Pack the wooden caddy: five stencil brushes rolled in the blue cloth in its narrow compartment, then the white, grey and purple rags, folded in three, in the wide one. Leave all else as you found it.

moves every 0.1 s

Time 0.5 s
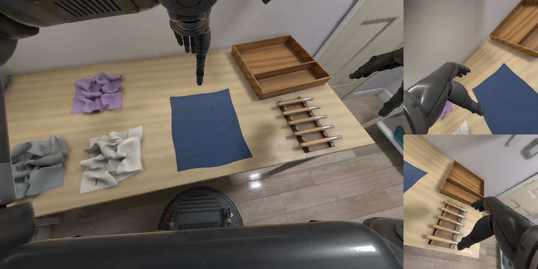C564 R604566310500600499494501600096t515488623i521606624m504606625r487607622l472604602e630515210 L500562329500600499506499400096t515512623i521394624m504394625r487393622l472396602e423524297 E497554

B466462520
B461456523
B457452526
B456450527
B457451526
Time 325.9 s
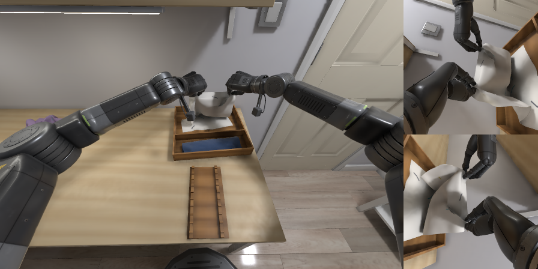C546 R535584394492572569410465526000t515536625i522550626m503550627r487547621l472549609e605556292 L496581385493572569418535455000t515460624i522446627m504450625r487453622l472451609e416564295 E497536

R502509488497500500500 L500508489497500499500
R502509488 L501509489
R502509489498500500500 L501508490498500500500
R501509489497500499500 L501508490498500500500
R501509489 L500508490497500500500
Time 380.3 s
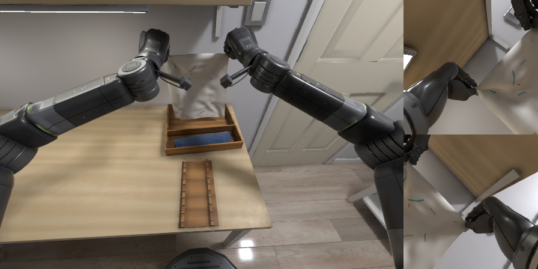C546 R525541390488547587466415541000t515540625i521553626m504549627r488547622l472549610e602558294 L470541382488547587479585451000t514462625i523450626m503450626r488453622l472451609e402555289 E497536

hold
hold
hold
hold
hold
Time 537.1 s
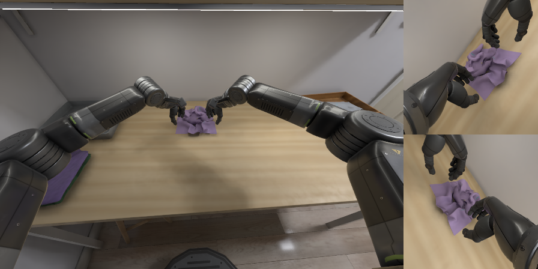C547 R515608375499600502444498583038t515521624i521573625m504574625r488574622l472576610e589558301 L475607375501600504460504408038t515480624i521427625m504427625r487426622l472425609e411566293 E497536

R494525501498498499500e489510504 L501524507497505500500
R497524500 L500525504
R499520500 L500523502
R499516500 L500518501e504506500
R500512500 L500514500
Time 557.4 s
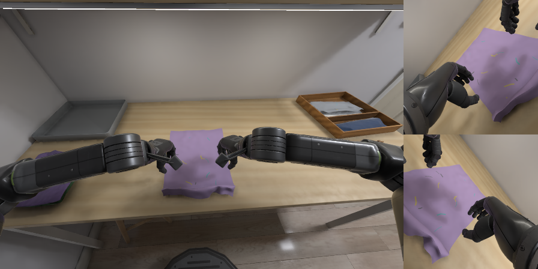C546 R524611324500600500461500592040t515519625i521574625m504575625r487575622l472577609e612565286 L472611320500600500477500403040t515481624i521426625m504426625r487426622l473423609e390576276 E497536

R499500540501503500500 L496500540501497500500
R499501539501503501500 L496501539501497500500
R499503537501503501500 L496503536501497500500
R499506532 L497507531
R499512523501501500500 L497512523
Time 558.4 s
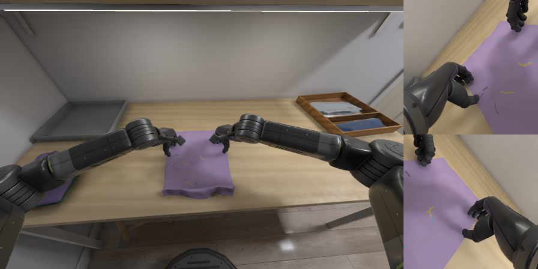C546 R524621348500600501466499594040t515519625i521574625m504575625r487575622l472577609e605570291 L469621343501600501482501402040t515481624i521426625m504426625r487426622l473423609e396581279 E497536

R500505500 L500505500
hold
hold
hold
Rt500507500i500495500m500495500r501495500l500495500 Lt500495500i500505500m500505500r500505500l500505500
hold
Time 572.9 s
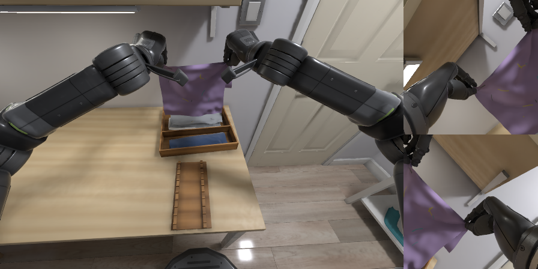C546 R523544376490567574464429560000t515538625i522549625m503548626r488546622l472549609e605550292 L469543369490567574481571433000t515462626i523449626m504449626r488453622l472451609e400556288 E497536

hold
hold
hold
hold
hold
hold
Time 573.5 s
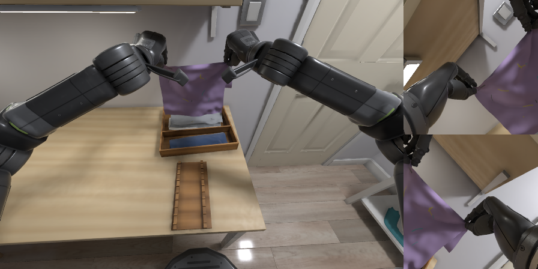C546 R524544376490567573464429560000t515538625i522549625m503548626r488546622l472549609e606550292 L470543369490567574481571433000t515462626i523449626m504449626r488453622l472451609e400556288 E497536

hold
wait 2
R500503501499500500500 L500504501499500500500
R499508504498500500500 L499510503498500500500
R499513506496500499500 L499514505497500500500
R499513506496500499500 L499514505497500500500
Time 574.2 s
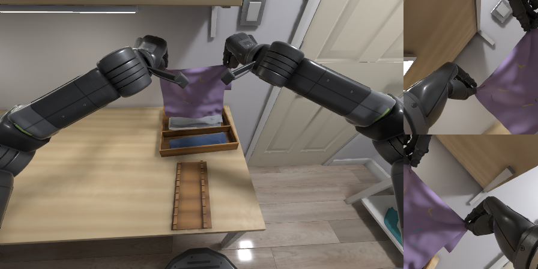C546 R523547378490569572464430562000t515538625i522549625m503548626r488546622l472549609e605551293 L469547370490569572481570431000t515462626i523449626m504449626r488453622l472451609e401557288 E497536

R500512505497500499500 L499513504497500499500
R500512505497500500500 L499514504497500499500
R500513504497500500500 L499514504497499500500
R499514504496500500500 L499514504496499500500
R499514502496500499500 L500514502496500500500
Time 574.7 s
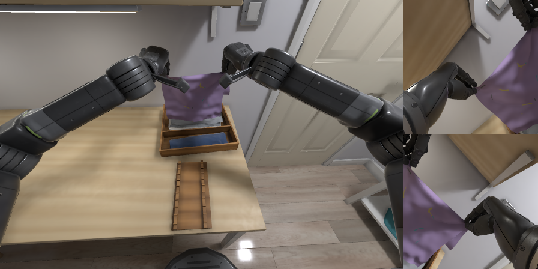C546 R523554380490573567463435566000t515538625i522549625m503548626r488546622l472549609e604553293 L469554373490573568483566427000t515462626i523449626m504449626r488453622l472451609e402560288 E497536

R500513501496500499500 L500514501496500499500
R500513501496500499500 L499514501497500499500e499503499
R500513503 L499514501497500499500
R499511506497500500500 L499513503497500500500
R499509508 L499512505497500500500
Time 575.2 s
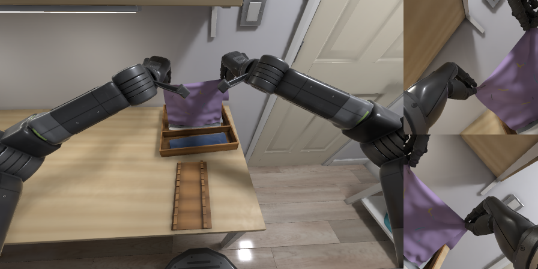C546 R523560382491577563463439570000t515538625i522549625m503548626r488546622l472549609e603555294 L469561374491576564483562424000t515462626i523449626m504449626r488453622l472451609e402562288 E497536

R498506511498500500500e493497505 L498509508497500500500
R497505512 L497507510
R497503513499500499500 L497505513498500500500
R498504513498500499500 L497504514
R498504513 L497504514499500500500
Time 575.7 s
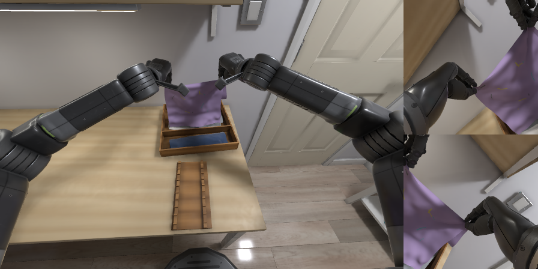C547 R522564388492580560462442572000t515538625i522549625m503548626r488546622l472549609e599554296 L468566380491579560483559421000t515462626i523449626m504449626r488453622l472451609e404563289 E497536

R498504513499500500500 L497505513499500500500
R497505513499500500500 L497505513498500499500
R497506513498500500500 L497506513
R498507512 L497506513499500500500
R498508511499500500500 L497508512499500500500e505499503
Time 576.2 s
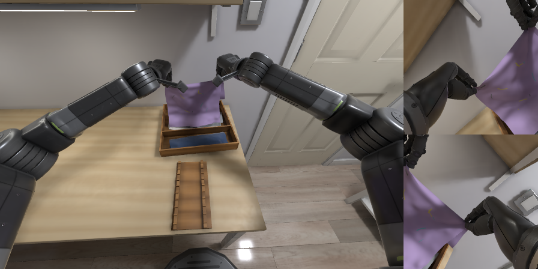C547 R521567395492581558462444574000t515538625i522549625m503548626r488546622l472549609e594555299 L467569386492581558484557419000t515462626i523449626m504449626r488453622l472451609e406564291 E497536

R499510510499500499500 L498508511498500500500
R498510509498500500500 L498509510
R498510509 L498510510498500500500
R498510510499500500500 L497511510
R498510510499500499500 L497510510499500500500
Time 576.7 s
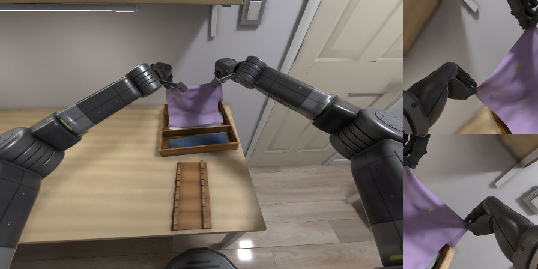C547 R520572400492583556462446575000t515538625i522549625m503548626r488546622l472549609e590556301 L466574391492583556484554418000t515462626i523449626m504449626r488453622l472451609e409564292 E497536

R498510510 L497510510499500500500
R498509509498500500500 L497510510498500500500
R498510509 L498510510
R499509510498500500500 L498510510498500499500
R498511510 L498510510
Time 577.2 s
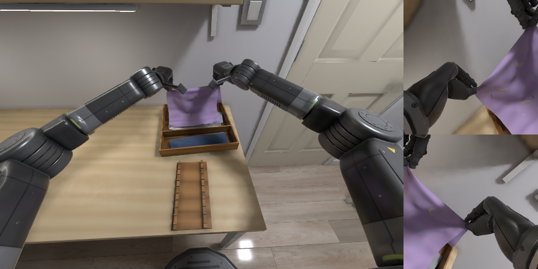C547 R519579405492584553462448577000t515538625i522549625m503548626r488546622l472549609e585558303 L465580397492584553484552416000t515462626i523449626m504449626r488453622l472451609e412566293 E497536

R498510510499500499500 L497511510498500500500
R498510509499500499500e486500504 L497511510
R498509509499500500500e485499505 L497510510499500500500
R499509509499501500500 L498510510499500499500
R499510508498500500500 L498509509498500500500
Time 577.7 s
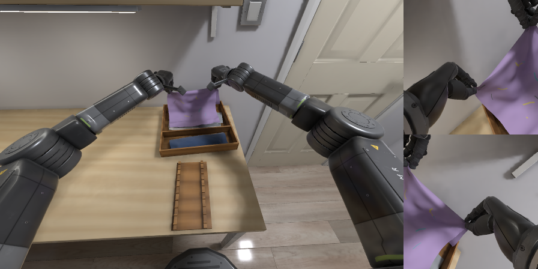C546 R518584411493586551462450578000t515538625i522549625m503548626r488546622l472549609e579558305 L464586403493586551484549415000t515462626i523449626m504449626r488453622l472451609e416567295 E497536

R499508507 L498508508
R499503504
L499501501
Ri498492497
hold
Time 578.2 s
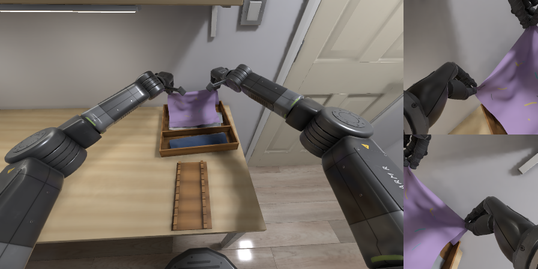C547 R517587413493586550461452578000t515538625i522549625m503548626r488546622l472549609e576559305 L463589406493586550484548414000t515462626i523449626m504449626r488453622l472451609e418567295 E497536

hold
hold
hold
hold
hold
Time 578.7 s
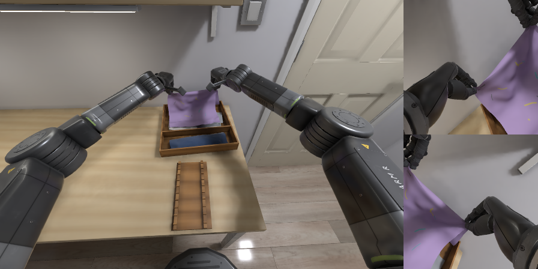C547 R517587413493586550461452578000t515538625i521549625m503548626r488546622l472549609e576559305 L463589406493586550484548414000t515462626i523449626m504449626r488453622l472451609e418567295 E497536

hold
hold
hold
hold
R500499498 L499499498
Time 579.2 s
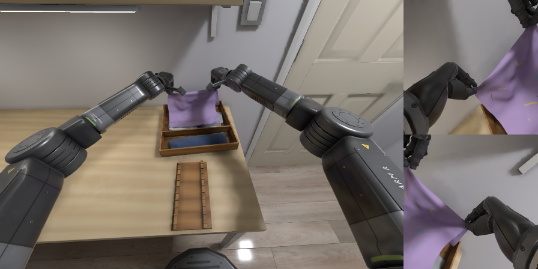C547 R517587413493586550461452578000t515538625i521549625m503548626r488546622l472549609e576559305 L463589406493586550484548414000t515462626i523449626m504449626r488453622l472451609e418567295 E497536

R501502495499500499500 L500501495499500499500
R501505492498500499500 L500504492498500499500
R502507490 L501506490498500500500
R501507490498500500500 L501506490498500500500
R502506490497500500500 L501506490497500500500
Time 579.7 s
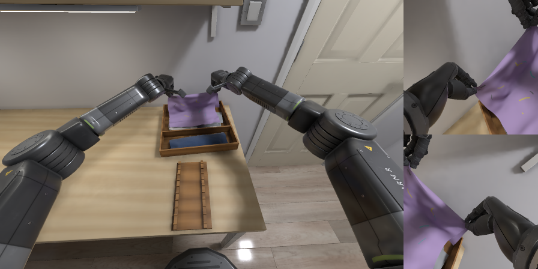C547 R518589410493588548461454579000t515538625i521549625m503548626r488546622l472549609e578560305 L464591402493588548484546413000t515462626i523449626m504449626r488453622l472451609e416569294 E497536

R501506489497500500500 L501506490
R501507489498500499500 L501506490498500500500
R502507489498500499500 L501507490498500500500
R502507490497500500500 L500506490497500499500
R501507490497500500500 L500506490497500499500
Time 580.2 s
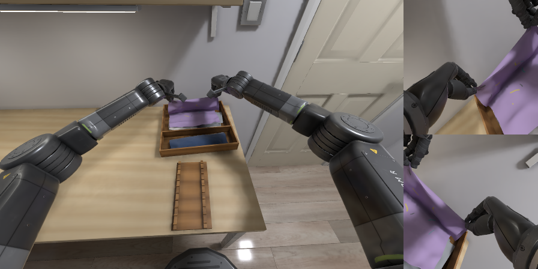C547 R518593405494590544461458582000t515538625i521549625m503548626r488546622l472549609e582561304 L464595398494590544485543411000t515462626i523449626m504449626r488453622l472451609e414571293 E497536

R501507490 L501506490e496499499
R501506490498500499500 L501507490498500500500e497500499
R502507490497500499500 L501506490497500500500
R501506490497500500500 L501506490497500500500
R502507489497500500500 L501506490498500500500
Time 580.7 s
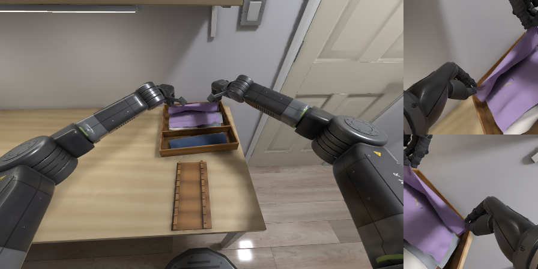C547 R519597401494592540460461583000t515538625i521549625m503548626r488546622l472549609e584563303 L465599394494591540485539409000t515462626i523449626m504449626r488453622l472451609e412571292 E497536

R501507489 L501507490498500500500
R501507490498500499500 L501506490497500500500
R501507490498500499500 L501506490
R502506490497500500500 L500506490497500500500
R502507490497500500500 L500506490497500499500
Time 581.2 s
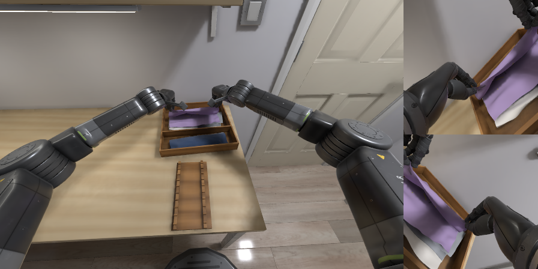C547 R519601396495593536460465585000t515538625i521549625m503548626r488546622l472549609e587564302 L465602389494593537485535408000t515462626i523449626m504449626r488453622l472451609e410573291 E497536

R502506490497500500500e503498499 L501506490497500499500
R501507490497500499500 L501506490497500500500
R501506490497500499500 L501506490497500500500
R501507490497500499500 L501506490497501500500
R502507490497500500500 L501507491497500499500
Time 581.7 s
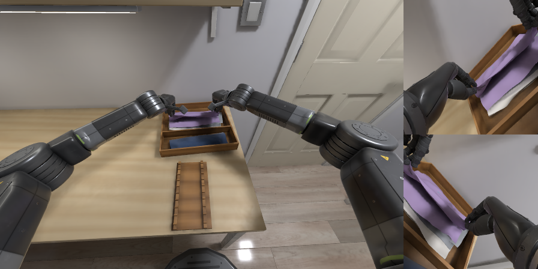C546 R520605392496595532460469586000t515538625i521549625m503548626r488546622l472549609e589564301 L466606385495595532486531406000t515462626i523449626m504449626r488453622l472451609e409574290 E497536

R502507490497500500500 L501506490497500499500
R502506490497500500500 L501506490497500500500
R501506490497500499500 L501506490497500500500
R501506490497500499500 L500506491497500500500
R501506491 L500505492
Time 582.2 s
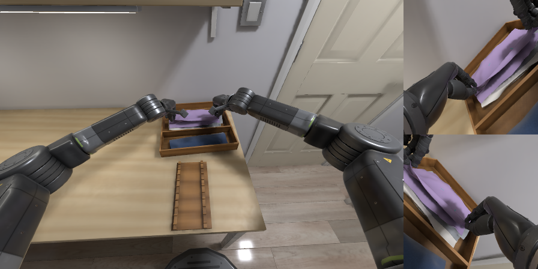C546 R521609387496596527460474588000t515538625i521549625m503548626r488546622l472549609e591565300 L467610380496596527486526405000t515462626i523449626m504449626r488453622l472451609e407576289 E497536

R500503494499500500500 L500502494499500500500
hold
L500499499
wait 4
R501499498t501510497i499494498m501498499r500502500l500501500 L500499498t501488495i498507497m500502498r500498500l500498500
R501500497t501502499i500504501m500506500r500508500l499508501 L500499497t501497497i498498499m500495499r499492500l499492501
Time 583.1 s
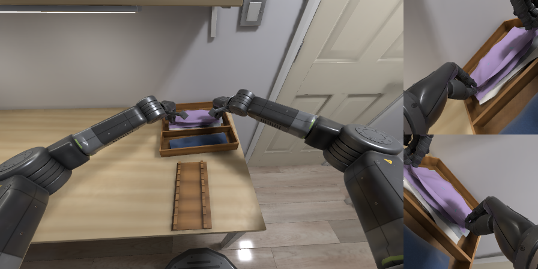C546 R521610386496597526460475588000t515538625i521549625m504548626r488547622l472549609e592566299 L467611379496596526486525404000t515462625i522449626m504449626r488453622l472451609e407576288 E497536

R501501497t500493499i500513500m500513500r499517500l499515501 L500500497t500507499i499486501m500487500r500485500l500483500
R500501497t500489500i500516500m500517501r500514500l500517500 L500500497t501511500i499484501m500487500r500483500l500486500
R500501497i500515500m500513500l501511499 L501500497i500488499m500489500
R500500496i500508499r500506500l501506499 L501500497t500506500i500496499r500494500l501494499
R500500497i500502500 L501500497m500498500
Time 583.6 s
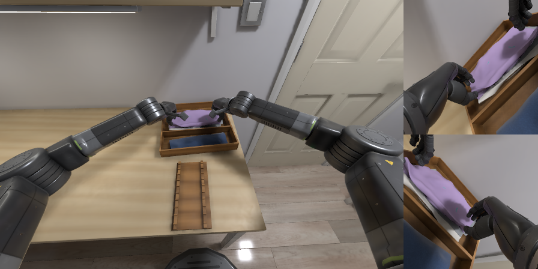C546 R521611385496597526460475588023t515528625i521566626m504566626r487563622l472568609e592566299 L467612378496596526486525404023t515472625i521434625m504434625r488434622l472434609e407577288 E497536

R500500497 L500500497
L500500497l500499500
R500500498
hold
hold
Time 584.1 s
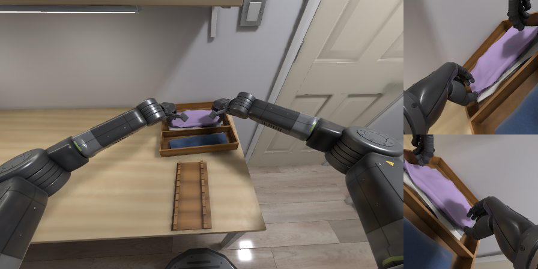C546 R521612385496597526460475588024t515527625i521566626m504567625r487566622l472569609e593567299 L467612377496596526486525404024t515473624i521434626m504434625r487434622l472431609e406577288 E497536

hold
R500492498 L500493498
R500486497 L500486497
R500479496 L500479496e498488503
R500478495 L501477495
R501477493 L501477494499500500500
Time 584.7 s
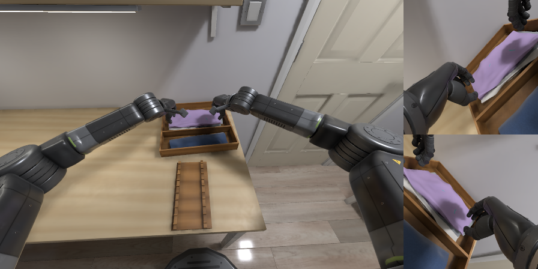C547 R521605383496596526460475588024t515527625i521566626m504567625r487566622l472569609e594564299 L467606376496596526486525404024t515473624i521434626m504434625r487434622l472431609e405573288 E497536

R501479491499500500500e504487499 L501479491
R502481488498500500500 L501480487
R502482485 L502481485499500500500
R502483484498500499500 L502482484498500499500
R502482484 L503483483497500499500
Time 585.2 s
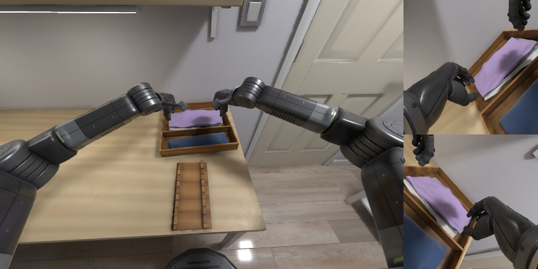C546 R522597378497597524460477589024t515527625i521566626m504567625r487566622l472569609e597559297 L468597371496597524486523404024t515473624i521434626m504434625r487434622l472431609e403570288 E497536

R502482484498500500500 L502483483
R501483484498500500500 L502483483498500500500
R502485485498500500500 L502484485
R501487488 L502487488498500500500
R501491492499500500500 L501492492
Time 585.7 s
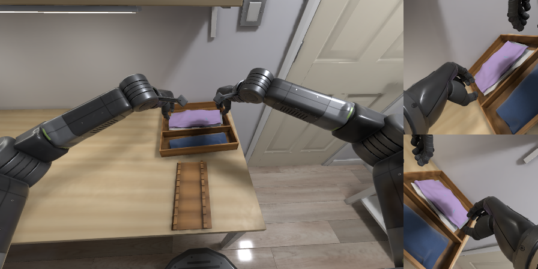C546 R523590371497598522460479589024t515527625i521566626m504567625r487566622l472569609e600555296 L469590364497598521486521403024t515473624i521434626m504434625r487434622l472431609e402566288 E497536

hold
hold
hold
R503497492t500496500i500505500m500504500r500505500l500505500 L497496493500501500500t500506500i500494500m500494500r500494500l500494500
R506494485t500490500i500510500m500510500r500510500l500510500 L495493486500502500500t500511500i500489500m500489500r500489500l500490500
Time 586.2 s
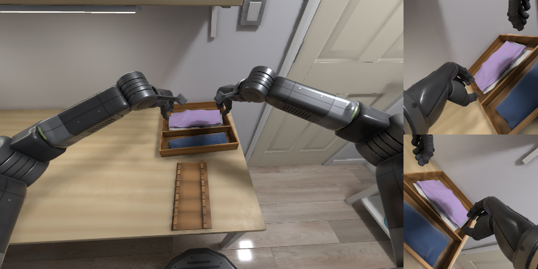C546 R524589369497598521460480589029t515525625i521569626m504569625r487569622l472572609e601555295 L468588361497598520485520403030t515476624i521431626m504431625r487430622l472428609e401566287 E497536

R509491479t500485500i500515500m500515500r501512500l501512500 L492491480t500516500i500484500m500484500r500488500l501487500
R509490476500501500500t500483500i500517500m500517500r501514500l500516500 L491491478500502500500t500517500i500483500m500483500r500486500l501486500e485495490
R510491475t500482500i500517500m500517500r500517500l501514499e514493489 L490491477500502500500t500518500i500483500m500482500r500483500l500485499e484494489
R510491475t500482500i500517500m500517500r500520500l500513497 L490491477500502500500t500518500i500483500m500483500r500480500l500486497
R510490475500501499500t500482499i500514500m500517500r500520500l500514494 L491491477500502500500t500518499i500486500m500483500r500481499l500487495
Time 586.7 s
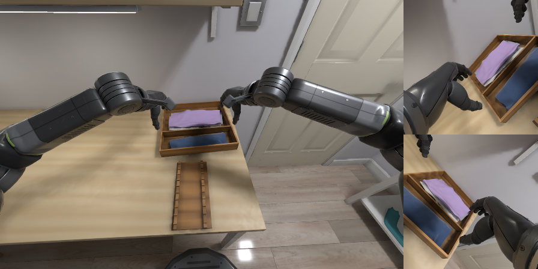C546 R528585358497598521461479590083t515498625i521596626m504595626r488596622l473594607e609553290 L464584351498598521482520404085t515503625i521403626m504403626r487404622l473404607e394564282 E497536

R510491475t500487498i500510499m500514500r500512500 L491491477500502500500i500491499m500488500r500489499l500489495
R510490476i500507498r500508499l500508496 L490490477500502500500i500494499r500492499l499493496
R510491476 L490490477499502500500r500496500
R510490475499501500500 L491491477499502501500
R510491475 L491491477500502501500
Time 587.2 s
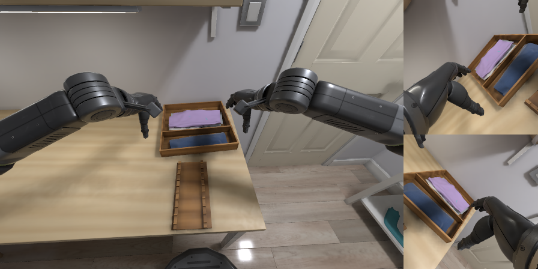C546 R533581347498598521462480590096t515488623i521605624m504606626r488607621l472604602e615551284 L460581342498598521479520404096t515512623i521396625m504394626r487393621l472399604e387562276 E497536

R510491475 L491490477500502500500
R510491476500501500500 L491490477500503500500
R509491477 L491491478
R509491479e510493487 L492492480500502500500
R507493482 L493493484499501500500
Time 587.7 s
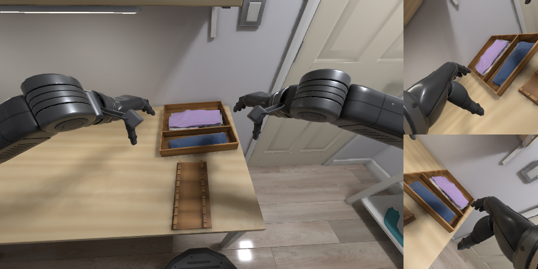C546 R538577336498598521464480591096t515488623i521606624m504606626r488607621l472604602e621550278 L456576330499598521475521405096t515512623i521396625m504394626r487393622l472399604e381561270 E497536

R506495486 L495494488499501500500
R503497492 L497497493
hold
hold
hold
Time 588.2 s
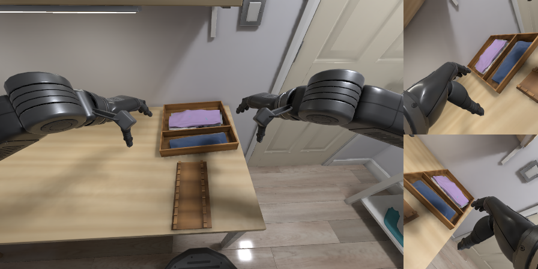C546 R539576333498598521464480591096t515488623i521606624m504606626r488607621l472604602e623549275 L454576328499598521475520405096t515512623i521396625m504394626r487393622l472399604e379560268 E497536

hold
hold
hold
hold
hold
